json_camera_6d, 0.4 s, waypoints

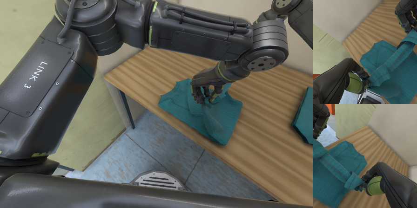R 315 -163 533, 21 69 69, -83 -25 50, 0, tips 15 37 125, 22 52 126, 4 52 127, -13 47 122, -28 49 110. L 171 -23 434, 19 69 70, 59 49 -65, 2, tips 16 -34 124, 21 -50 125, 4 -52 126, -13 -47 122, -27 -49 110. Base. Head 6 54. Camera 541, 0 -58 -82
{"right": {"position": [0.315, -0.163, 0.533], "rotation": [-0.519, 0.678, -0.520, -0.829, -0.251, 0.500], "gripper": 0.000, "thumb": [0.015, 0.037, 0.125], "index": [0.022, 0.052, 0.126], "middle": [0.004, 0.052, 0.127], "ring": [-0.013, 0.047, 0.122], "little": [-0.028, 0.049, 0.110]}, "left": {"position": [0.171, -0.023, 0.434], "rotation": [0.787, -0.534, 0.309, 0.586, 0.489, -0.646], "gripper": 0.002, "thumb": [0.016, -0.034, 0.124], "index": [0.021, -0.050, 0.125], "middle": [0.004, -0.052, 0.126], "ring": [-0.013, -0.047, 0.122], "little": [-0.027, -0.049, 0.110]}, "base": [0.000, 0.000, 0.000], "head": [0.098, 0.950]}

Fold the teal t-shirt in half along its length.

{"right": {"position": [0.315, -0.163, 0.532], "rotation": [-0.527, 0.673, -0.519, -0.826, -0.261, 0.499], "gripper": 0.000, "thumb": [0.021, 0.084, 0.097], "index": [0.018, 0.024, 0.111], "middle": [0.005, 0.037, 0.118], "ring": [-0.013, 0.047, 0.122], "little": [-0.028, 0.049, 0.110]}, "left": {"position": [0.172, -0.023, 0.433], "rotation": [0.793, -0.528, 0.304, 0.578, 0.494, -0.650], "gripper": 0.000, "thumb": [0.022, -0.079, 0.099], "index": [0.018, -0.024, 0.111], "middle": [0.005, -0.036, 0.118], "ring": [-0.013, -0.047, 0.122], "little": [-0.027, -0.049, 0.110]}, "base": [0.000, -0.001, -0.001], "head": [0.097, 0.950]}
